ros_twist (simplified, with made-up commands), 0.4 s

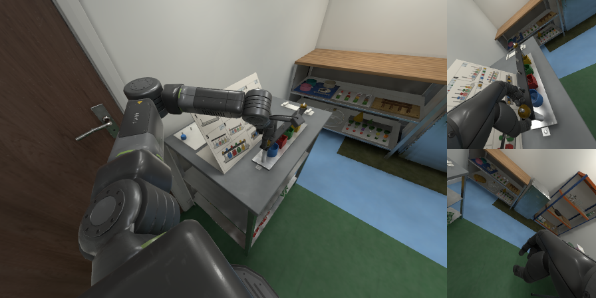R 474 -370 323, 1 0 -100, 100 0 1, 12, tips 14 28 125, 15 66 126, 6 43 74, -10 41 66, -22 39 60. L 476 305 128, 0 -1 -100, -94 -34 0, 35, tips 16 -22 124, 24 -72 125, 6 -71 125, -10 -40 64, -22 -40 58. Base. Head 50 41. Camera 95 65 520, 42 58 -70, 76 -64 -8

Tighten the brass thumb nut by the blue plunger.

right_twist: {linear: {x: 0.002, y: -0.002, z: -0.001}, angular: {x: 0.00, y: 0.00, z: 0.00}}
right_gripper: {position: 0.012}
right_thumb: {thumb_x: 0.000, thumb_y: 0.000, thumb_z: 0.000}
right_index: {index_x: 0.000, index_y: 0.000, index_z: 0.000}
right_middle: {middle_x: 0.000, middle_y: 0.000, middle_z: 0.000}
right_ring: {ring_x: 0.000, ring_y: 0.000, ring_z: 0.000}
right_little: {little_x: 0.000, little_y: 0.000, little_z: 0.000}
left_twist: {linear: {x: 0.002, y: -0.003, z: 0.000}, angular: {x: 0.00, y: 0.00, z: 1.95}}
left_gripper: {position: 0.035}
left_thumb: {thumb_x: 0.000, thumb_y: 0.000, thumb_z: 0.000}
left_index: {index_x: 0.000, index_y: 0.000, index_z: 0.000}
left_middle: {middle_x: 0.000, middle_y: 0.000, middle_z: 0.000}
left_ring: {ring_x: 0.000, ring_y: 0.000, ring_z: 0.004}
left_little: {little_x: 0.002, little_y: 0.003, little_z: 0.004}
cmd_vel: {linear: {x: 0.000, y: 0.000}, angular: {z: 0.000}}
head: {pan: 0.00, tilt: 0.00}
